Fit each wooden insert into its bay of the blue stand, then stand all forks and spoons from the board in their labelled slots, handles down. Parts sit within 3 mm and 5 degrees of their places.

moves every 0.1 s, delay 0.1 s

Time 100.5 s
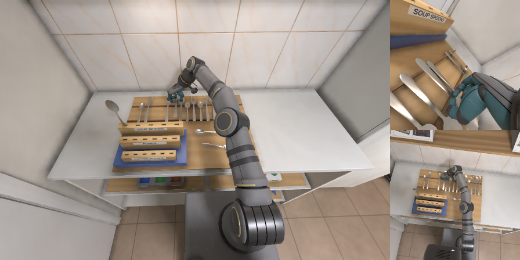C553 R477634396503600503400503497000t515530590i516546591m506537556e529591326 E498553

R487480494507497503500
R478466489513494505500
R472457484518492506500
R469451479521492507500t500503499i501496498m500501499
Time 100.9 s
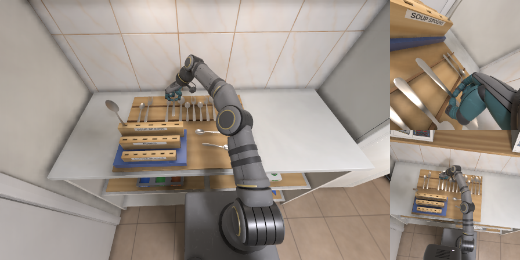C553 R473630395501600509400501495000t515530590i516546591m506537556e531586324 E498553

R468448473523492508500
R469450468524492509500
R472452463524492509500
R474457460524492509500
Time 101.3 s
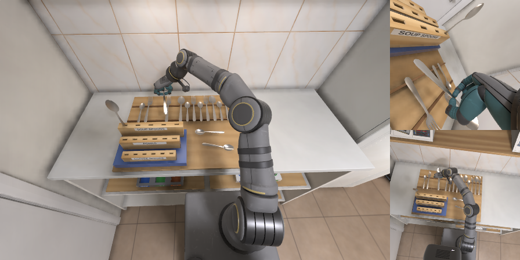C553 R463615389491595531401496486000t515530590i516546591m506538555e537571316 E498553

R477461457524492508500
R480467455524492508500
R483471454524493508500
R486477454524493509500
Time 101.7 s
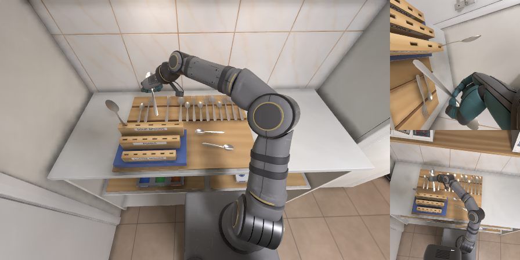C553 R455601378480582553403491476000t515530590i516546591m506538555e544559305 E498553

R488481455524493509500
R490485458524492509500
R491487461524492509500
R491489465524492509500
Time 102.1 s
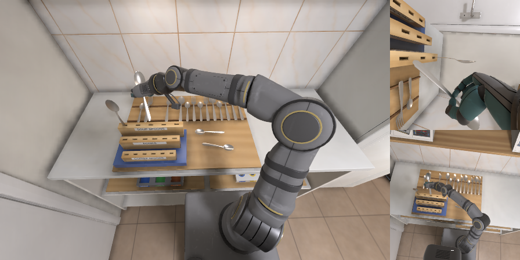C553 R450594364468564570406490467000t515530590i516546591m506538555e551553295 E498553

R492490468524492509500
R492491471524492509500
R492493474524492509500
R491494478524492508500
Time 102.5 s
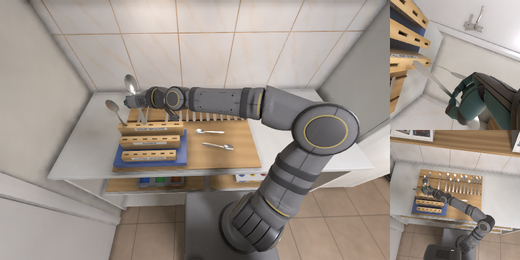C553 R447591354457541581410492457000t515530590i516546591m506538555e559555295 E498553

R491496482524492508500
R491497486523492508500
R493500491520492507500
R495506497514494505500
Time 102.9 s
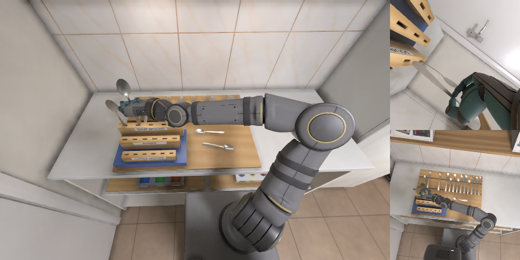C553 R444588348448516584415497448000t515530590i516546591m506538555e563561301 E498553

R497512501
R499512503
hold
hold
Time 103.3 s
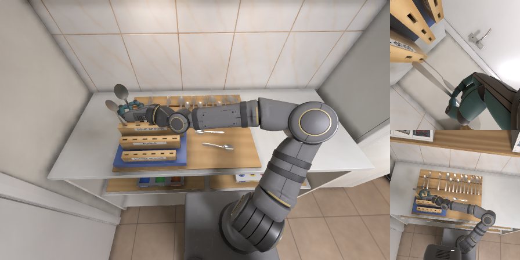C553 R442591348443503582418500443000t515530590i516546591m506538555e565567307 E498553

hold
hold
R500499500500506500500
R500499500500512501500
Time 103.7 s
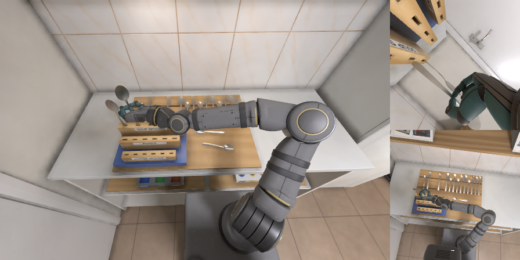C553 R442591348443503582418500443000t515530590i516546591m506538555e565568308 E498553

R499500499500518501500
R499500499500520501500
R499500500500521501500
R500500500500521501500e461471467
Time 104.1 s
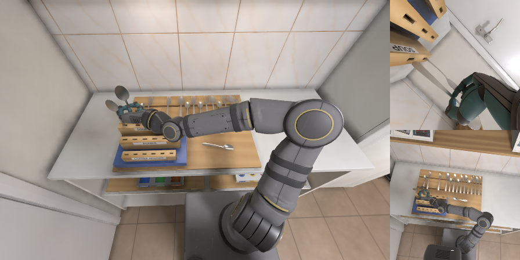C553 R442592348458503591409499458000t515530590i516546591m506538555e557558300 E498553

R499500500500521502500
R500500500500521502500
R499499500500521502500
R500499500500520501500
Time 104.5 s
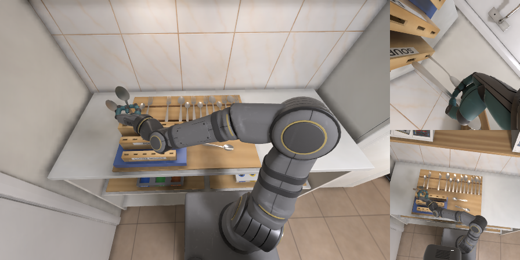C553 R442592348478502598402497478000t515530590i516546591m506538555e545550291 E498553

R500501500500515501500
R501504500
R501506500
R501507500
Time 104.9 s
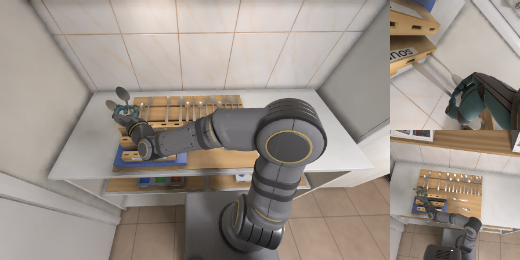C553 R443593348493502600400496493000t515530590i516546591m506538555e537548287 E498553

R501506500
hold
hold
hold
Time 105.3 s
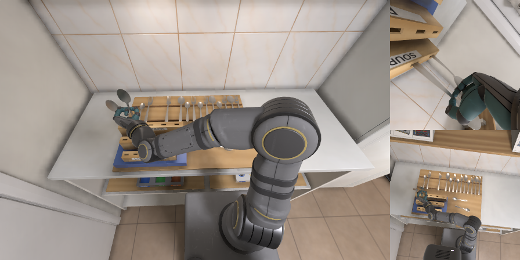C553 R443594348494502600400496494000t515530590i516546591m506538555e536549289 E498553

hold
R501510501
R500521502501500500500
R500528501502500500500
R500527500
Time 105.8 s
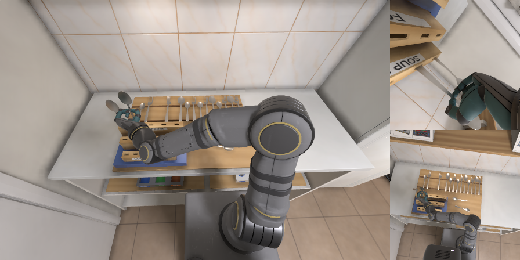C553 R444598343493502600400496493000t515530590i516546591m506538555e538551287 E498553

R501521500502500500500
R501515500
R501509500500500500500e500506509
R501504500498500500500e502503504
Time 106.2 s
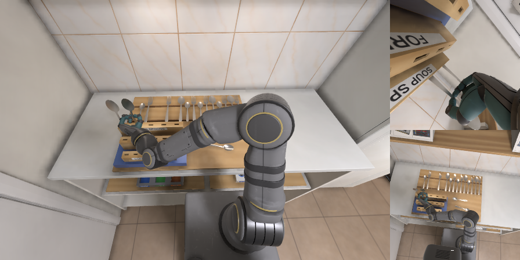C553 R442604348494500600400496494000t515530590i516546591m506538555e533554298 E498553

hold
hold
hold
hold
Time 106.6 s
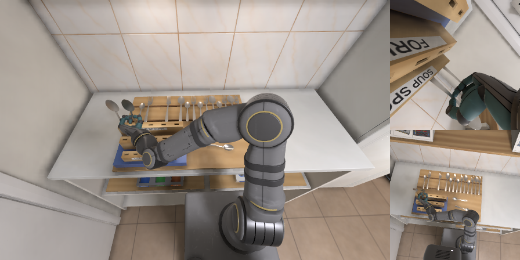C553 R442605348494501600400496494000t514530590i516546592m506538555e534554299 E498553

R501500501500499500500
R501500501500498500500
R501500501500497500500
R502500502499497500500
R501500502499496500500
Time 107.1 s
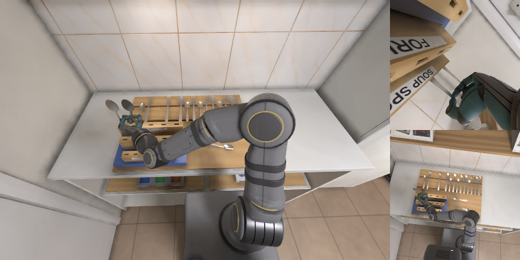C553 R442605348492501600400496492000t514530590i516546592m506538555e534554299 E498553

hold
hold
hold
R501500501500499500500
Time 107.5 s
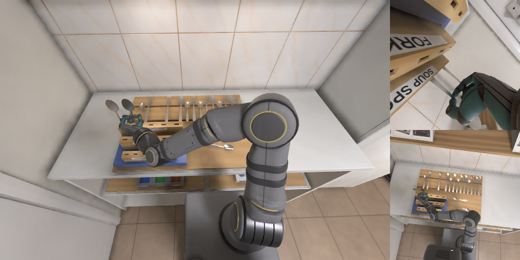C553 R442605348489502599401496489000t514530590i516546592m506538555e535554298 E498553

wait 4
Rt501501500i500498499
Rt500499500i500499500
Ri500501500
R501500500t500498500i500502500
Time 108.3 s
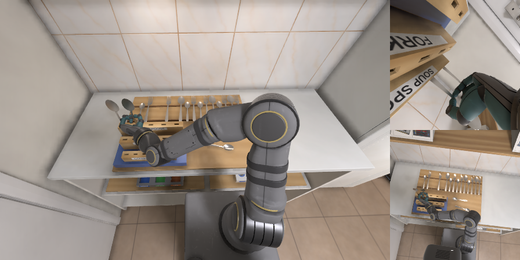C553 R442605349489502599401496489000t514529590i516546592m506538555e536554298 E498553

Rt500497500i500503500
Rt500496500i499506500m500500501
Rm500499504
Rt500499501m500500505
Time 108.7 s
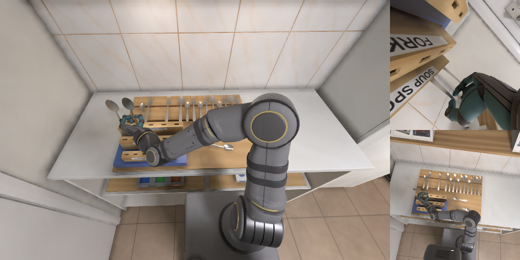C553 R442605348489502599401496489005t514526590i515551592m506537555e536554298 E498553

Rm500500505
Ri500501500m500500504
hold
hold
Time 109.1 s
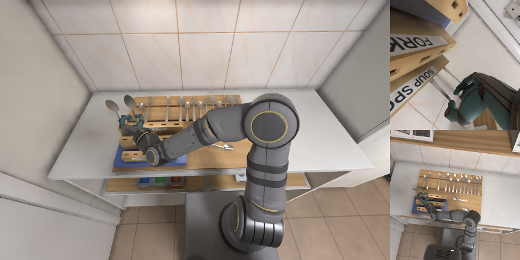C553 R442605348489502599401496489007t514526591i515553592m506537561e536554298 E498553

hold
R501500498
R501500494
R501500486
R502500481
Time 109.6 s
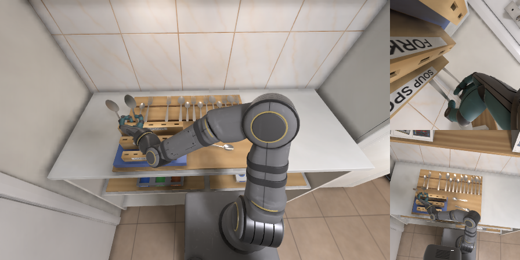C553 R442605347489502599401496489007t514526591i515553592m506537562e536554298 E498553

R502500483
hold
hold
hold
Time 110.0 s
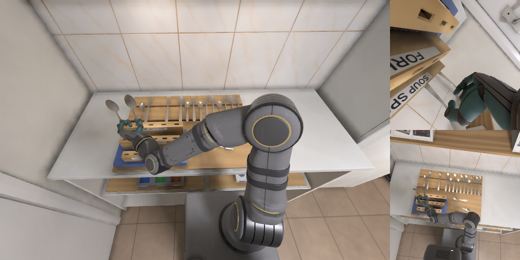C553 R443605343488502599401496489007t514526591i515553592m506537562e535552295 E498553

hold
hold
B500499500
B501498500
hold
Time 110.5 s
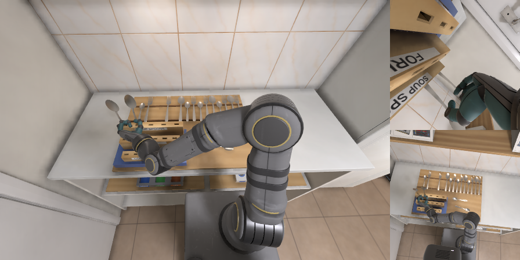C553 R443605343488502599401496489007t514526591i515553592m506537562e535552295 E498553

R501499501
hold
hold
hold
R506503501497499499500
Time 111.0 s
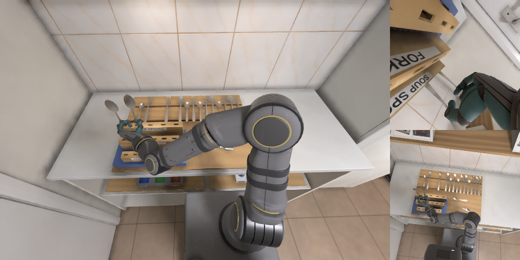C553 R443605343489502599401496489007t514526591i515553592m506537562e535552295 E498553

R510507501493497498500
R516510501487495497500
R519512501482493496500e524489477
R521513504478492495500e531493481
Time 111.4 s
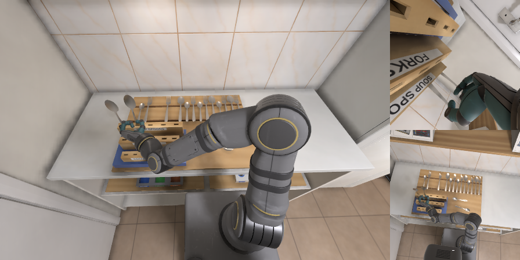C553 R445607343486507599401497486007t514526591i515553592m506537562e537551293 E498553

R523513510476492495500
R524511520475492496500
R526510531474494496500
R528509543474495497500
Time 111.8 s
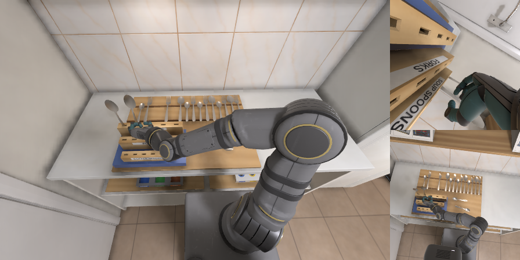C553 R451612345479531593402498479007t514526591i515553592m506537562e547550289 E498553

R530510553474497497500
R531511562474499497500
R531512567474501497500
R529513568474503496500
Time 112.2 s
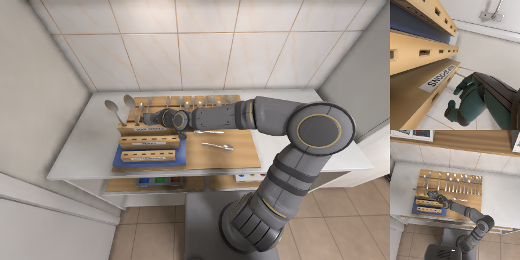C553 R459615359477556580403494476007t514526591i515553592m506537562e557554295 E498553

R528514566474505496500
R527514561474506495500
R525515555474506494500
R524515548475506493500
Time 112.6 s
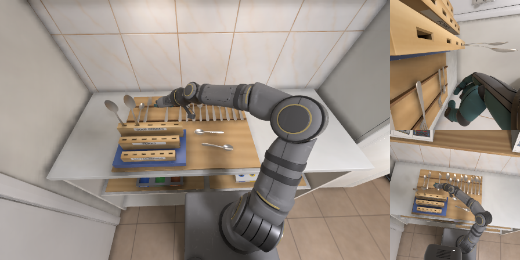C553 R467620379482576562402492482007t514526591i515553592m506537562e553559303 E498553

R522517542475506493500
R520518535475507493500
R519519529475506493500
R517521522475506492500
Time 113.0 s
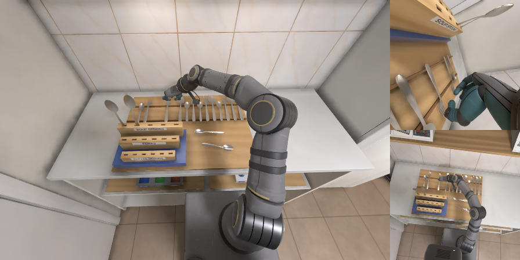C553 R474626392491591540401495490007t514526591i515553592m506537562e545567313 E498553

R515523517476505492500
R512527511478504493500
R510530507481503494500
R507529503487502496500
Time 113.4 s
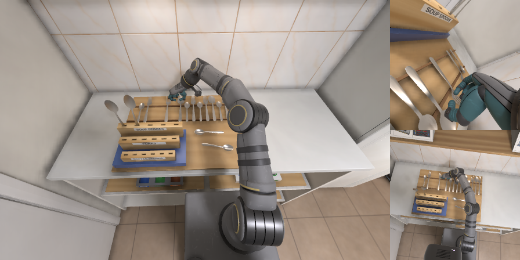C553 R479633397500599515400501496007t514526591i515553592m506537562e536581322 E498553

R504526501
R502517500
hold
R501503500
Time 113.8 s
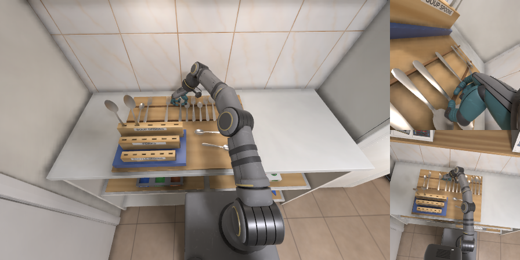C553 R481641397504600504400504497007t514526591i515553592m506537562e532590326 E498553

hold
hold
hold
R501502499t500503500i500497500
R501505497t500505500i500495500
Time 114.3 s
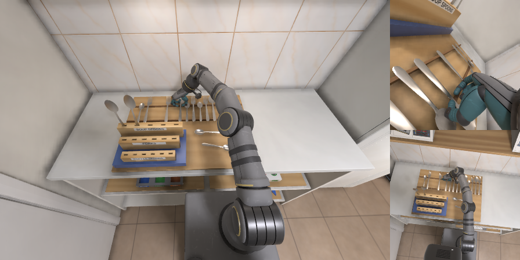C553 R481642397504600504400504497007t514526591i515553592m506537562e532591326 E498553

R501505497i500495500
Ri501495500
Rt501500500i501494500
Rt501499499i501498499
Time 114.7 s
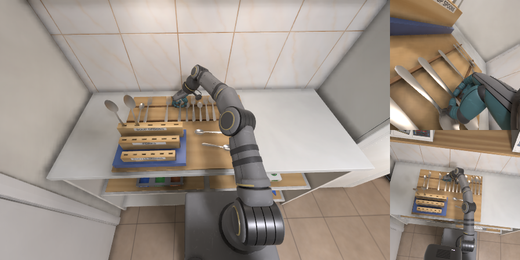C553 R481644397504600504400504497000t514530591i515548592m506537562e533590326 E498553

Rt501501498i500498498m500500498
Rt501503498m500500497
Rt500505498i500497498
Rm500500497
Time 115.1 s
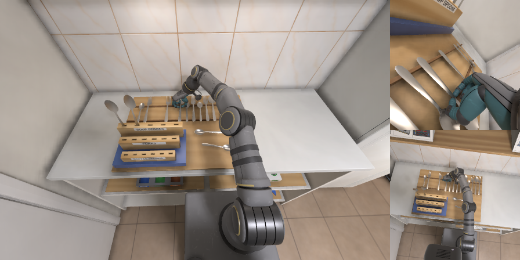C553 R481644397504600504400504497000t515529590i515547591m506537560e533590326 E498553

hold
Rt501503499m500500497
hold
R501497500m500500498
R500492500
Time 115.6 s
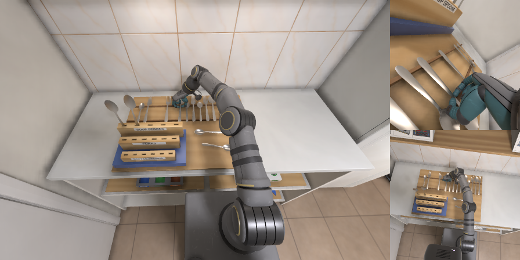C553 R481644397504600504400504497000t515530590i516547591m506537556e533590326 E498553

R499482499502500501500
R496473499505499502500
R488468496512498503500
R481467493518497504500
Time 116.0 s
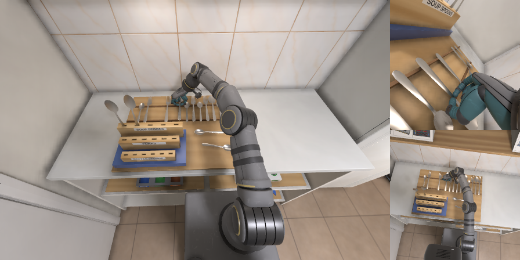C553 R480639396503600506400503497000t515530590i516547591m506537555e533587325 E498553

R475470490523496505500
R473472487525495506500
R473474485526495506500
R475475483526495506500
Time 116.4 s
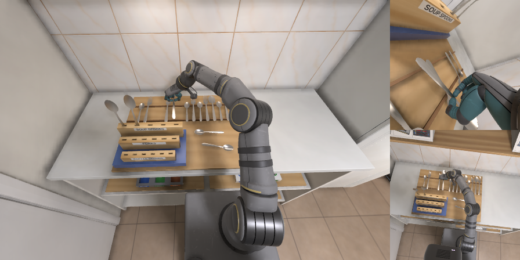C553 R473630395497596529400499493000t515530590i516547591m506537555e537575319 E498553

R478475481526494506500
R482474480525494506500
R485472478525494506500
R488471476525494506500
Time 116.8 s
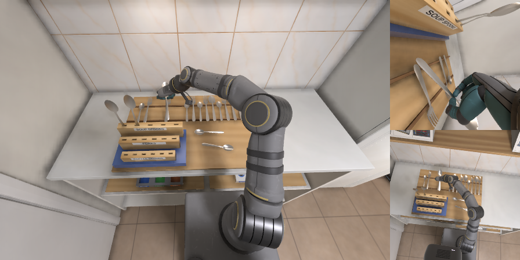C553 R466622390489584553401496486000t515530590i516547591m506537555e542565311 E498553

R491469474525493506500
R494468472525493506500
R497465470525493506500
R499462467525492507500
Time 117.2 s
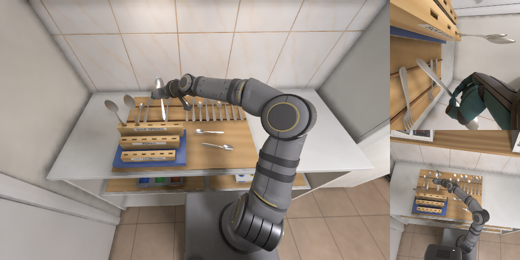C553 R462612383479566572403494478000t515530590i516547591m506537555e550559305 E498553

R502459463525492507500
R503457460525491507500
R503455455525491507500
R502455450525490507500
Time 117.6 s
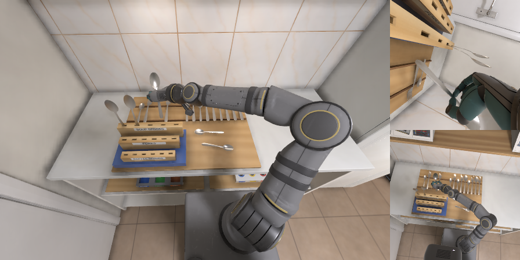C553 R462599372469543585405495468000t515530590i516547591m506537555e562559299 E498553

R496459444524489507500
R490466442524489508500
R483484449522489507500e519519509
R480502462519490507500e510525524
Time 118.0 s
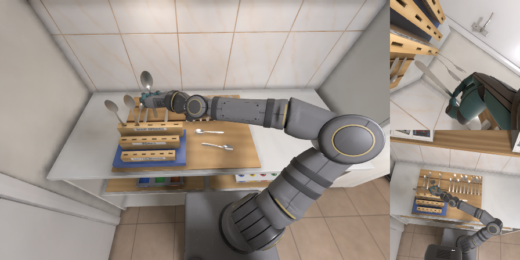C553 R460587355457518589410498457000t515530590i516547591m506537555e573562293 E498553

R483516478513493505500e504525530
R489520492e500521525
R495516498e499514516
hold
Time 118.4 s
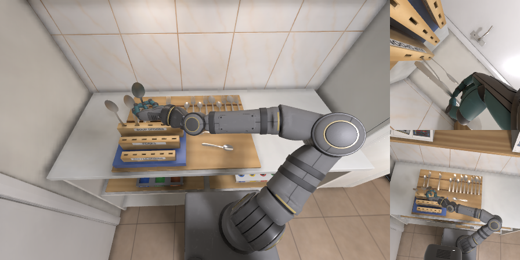C553 R455590348450504587413500450000t515530590i516547591m506537555e575568300 E498553

hold
hold
hold
hold
R500499501500507500500
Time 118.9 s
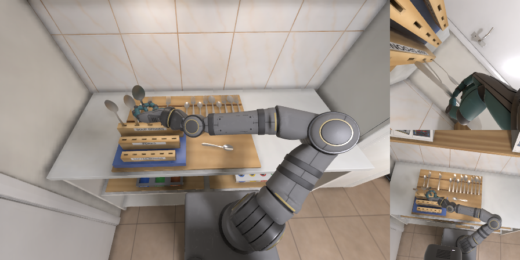C553 R455591348450503587413500450000t515530590i516547591m506537555e575570302 E498553

R500499500500513499500
R499500500500519499500
R499501499500522499500
R499501500500523499500e457460470
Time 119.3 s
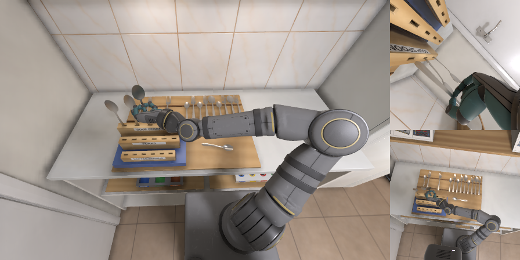C553 R455591348462504592408500461000t515530590i516547591m506537555e570563298 E498553

R499501500500523499500
R499500500500523499500
R499501500500522499500
R500502500500516499500
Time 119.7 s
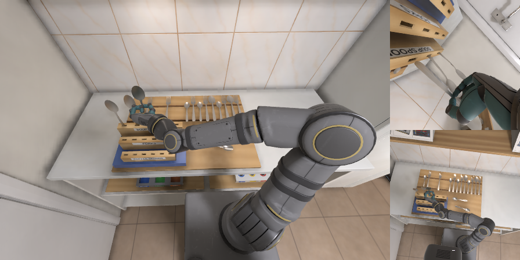C553 R455592348485504599401501485000t515530590i516547591m506537555e557552289 E498553

R500504500
R501506500500504500500
R501507501
R501506501
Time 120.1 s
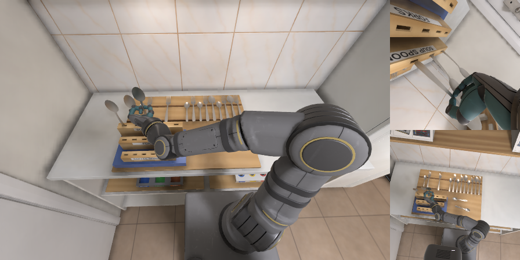C553 R455593348496504600400502496000t515530590i516547591m506537555e548548283 E498553

hold
hold
hold
hold
R500512501
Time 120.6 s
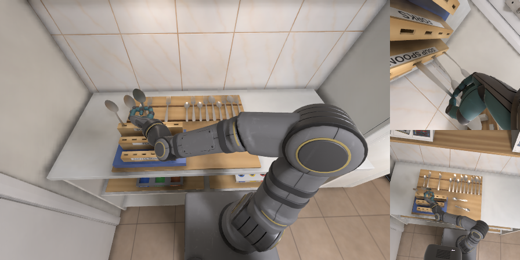C553 R455594348496504600400502496000t515530590i516547591m506537555e547547283 E498553

R500522501501500500500
R501527501502500500500
R501525500503500500500
R501520500
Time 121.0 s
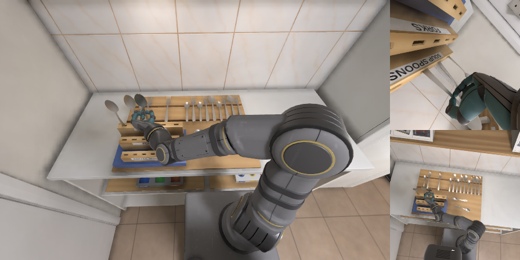C553 R455600349496503600400502496000t515530590i516547591m506537555e542547282 E498553

R501515500
R501509500499500500500
R501504500498500500500
hold
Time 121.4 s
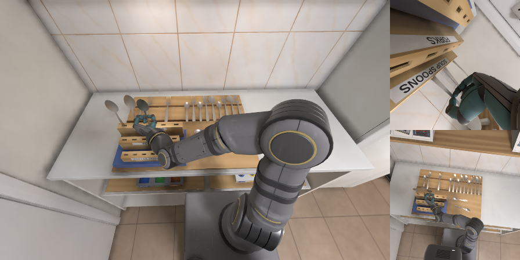C553 R455605348496501600400502496000t515530590i516547591m506537555e539548286 E498553

R501501501498500500500
Rt499502499
hold
hold
